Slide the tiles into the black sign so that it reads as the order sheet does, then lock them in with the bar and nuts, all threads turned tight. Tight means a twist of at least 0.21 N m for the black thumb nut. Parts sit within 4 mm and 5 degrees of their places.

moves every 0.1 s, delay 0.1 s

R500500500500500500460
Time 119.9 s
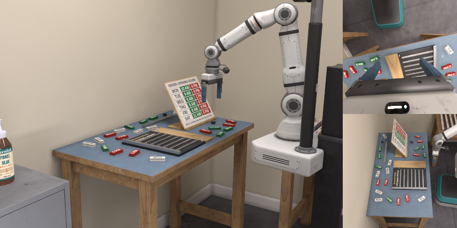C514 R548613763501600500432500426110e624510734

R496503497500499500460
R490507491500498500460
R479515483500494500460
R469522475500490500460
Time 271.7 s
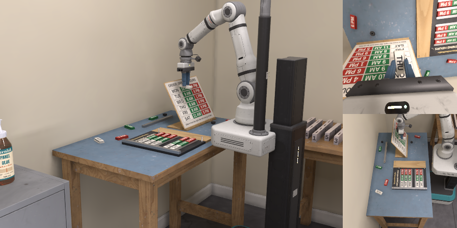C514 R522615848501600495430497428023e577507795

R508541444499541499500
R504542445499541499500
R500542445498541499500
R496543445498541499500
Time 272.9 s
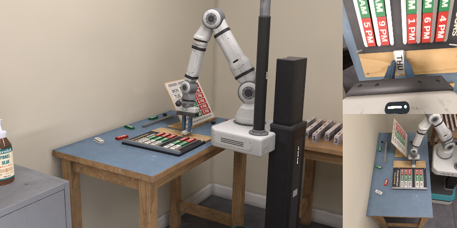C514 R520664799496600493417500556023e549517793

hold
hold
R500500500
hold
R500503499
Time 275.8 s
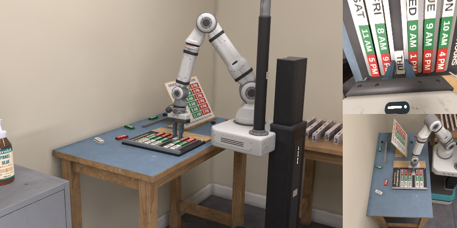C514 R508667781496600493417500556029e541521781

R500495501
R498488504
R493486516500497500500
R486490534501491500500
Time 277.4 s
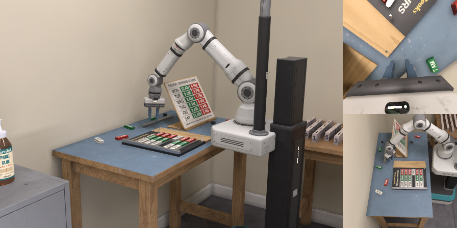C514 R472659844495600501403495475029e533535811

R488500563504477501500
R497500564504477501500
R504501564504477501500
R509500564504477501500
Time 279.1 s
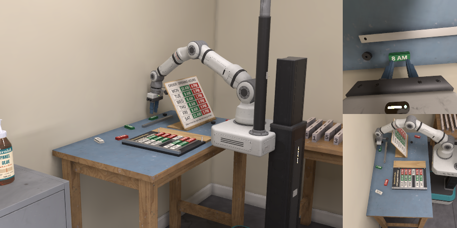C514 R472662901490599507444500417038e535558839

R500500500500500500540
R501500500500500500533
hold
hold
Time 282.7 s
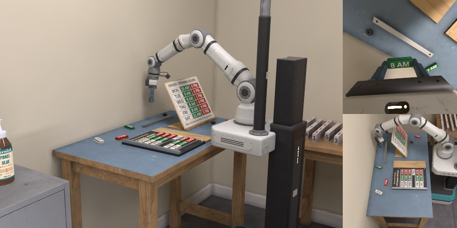C514 R470637884492600505509506401069e538543828

R491502432500458495500
R493505432500458496500
R497504432500459497500
R502501434500460497500
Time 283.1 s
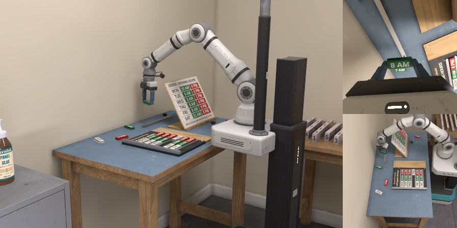C514 R466638854496600503569504428069e536532811

R511497438499461497500
R520494443498462497500
R532497449498462497500
R541503453498462497500
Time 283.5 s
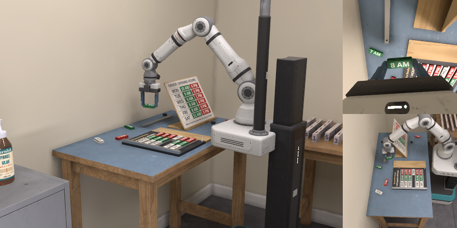C514 R473637831500600500596500474069e541524799

R548512458497460497500
R551519462497459497500
R554525466496459497500
R555528467496459498500
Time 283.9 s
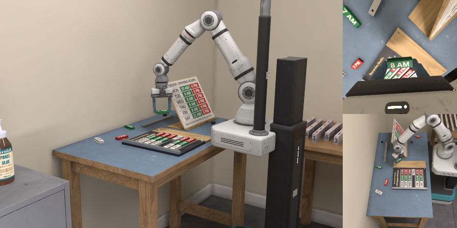C514 R490642816503600498597497523069e548518794

R554531469495458498500
R552533471495459498500
R545534475496466498500
R536532480497475499500
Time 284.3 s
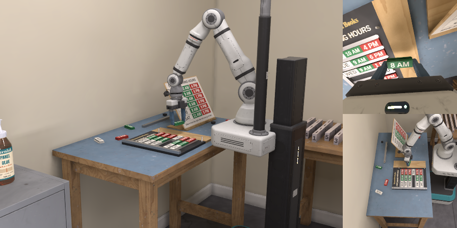C514 R511655803508599494569498572069e550516791

R523527487498486500500
R512521494
R504511498
hold
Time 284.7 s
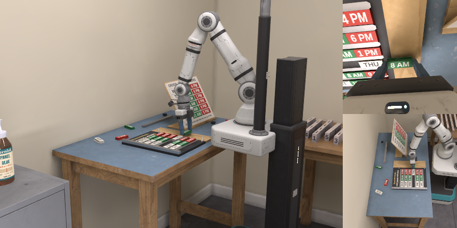C514 R520666799510599493556500583069e544520792

R500500500
hold
R500500500
R500502500500500499500
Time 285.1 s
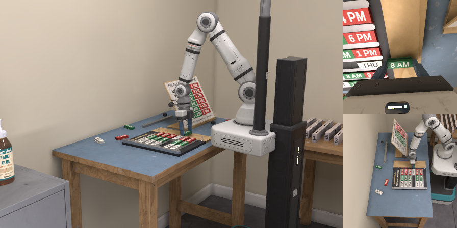C514 R520666799510599493556500583069e544520792

R500506499
R500508499
hold
R500501500
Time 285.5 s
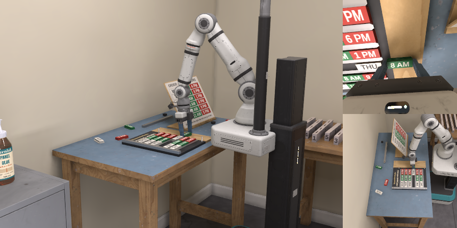C514 R520668798511599493556500583069e542522793

hold
hold
R500501500500500500515
hold
hold
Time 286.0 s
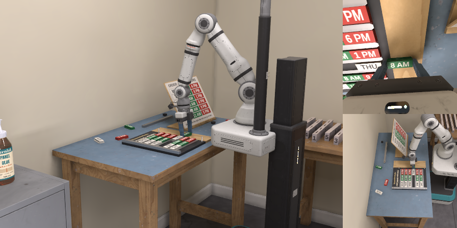C514 R520668798511599493556500583071e542522793

hold
hold
hold
R500494500
R500486500
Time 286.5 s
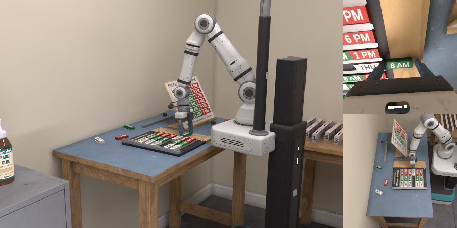C514 R520668798511599493556500583084e541522793

R500482500501508500500
R500486500503523500500
R499492500504536500500
R500495500505543501500
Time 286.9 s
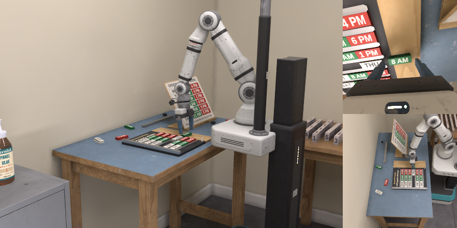C514 R519662798509599494572498570084e547518791

R501495500505546501500
R501494500505547501500
R500493500504547501500
R500494500504546502500
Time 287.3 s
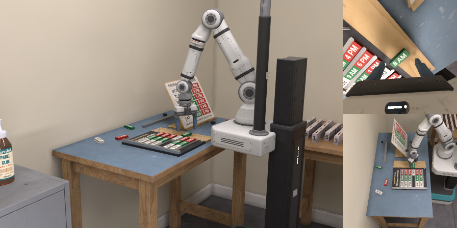C514 R519660798505600497599496513084e551515789

R500495500503543502500
R500495500502538502500
R500496500501530501500
R500497500501521501500
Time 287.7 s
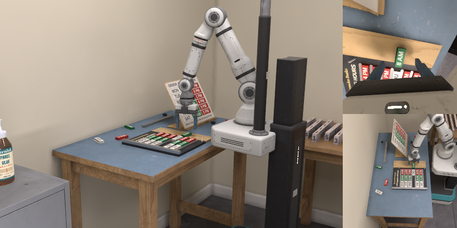C514 R519658798501600499593498462084e553514788

R500498500501512501500
hold
R500500500500501500500
hold
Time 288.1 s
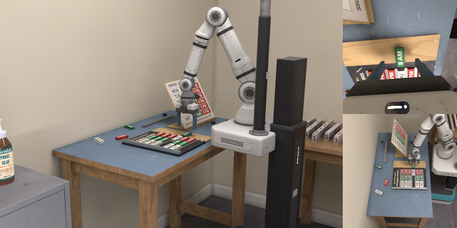C514 R520657798500600500583500444084e554513788

R500500500
R501500500500500500460
R501504500500500500460
R500508500500500500460
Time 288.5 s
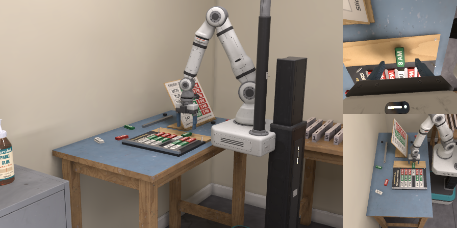C514 R520658798500600500583500444084e554514788

R499512500500500500460
R500514500500500500466
R500515500
R500513500
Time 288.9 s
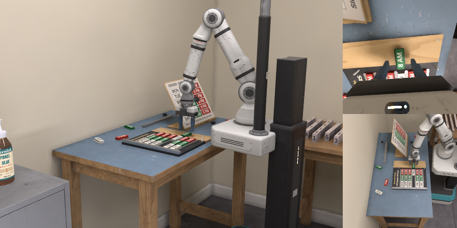C514 R519662798500600500583500444055e550516789

R500510500
R501507500
hold
hold
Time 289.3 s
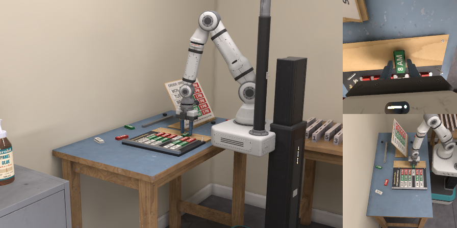C514 R520666798500600500583500444039e545519791

hold
R500500500500500500460
hold
hold
hold
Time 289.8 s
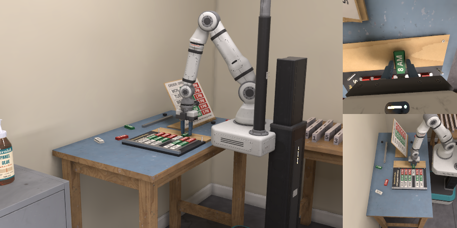C514 R520667798500600500583500444030e545519791

hold
hold
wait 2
R499501499501500499500
R498502497502500499500
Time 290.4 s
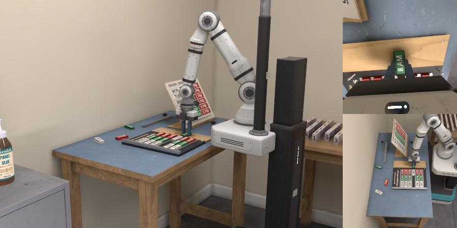C514 R520667798500600500583500444023e545519790

R497502495
R496503494
R495503492
R493502489
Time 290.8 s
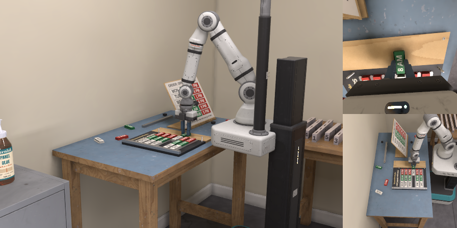C514 R518667797501600501583500444023e544519788

R491502486
R489502483499500500500
R488502481
R487501480
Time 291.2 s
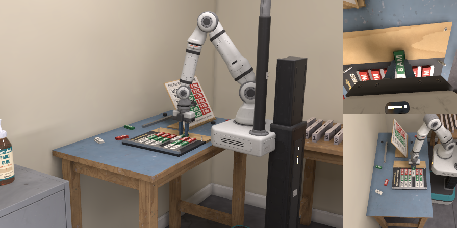C514 R514667791501600501583500444023e542520784

R487501480
R488501481
R490501484
R492501487
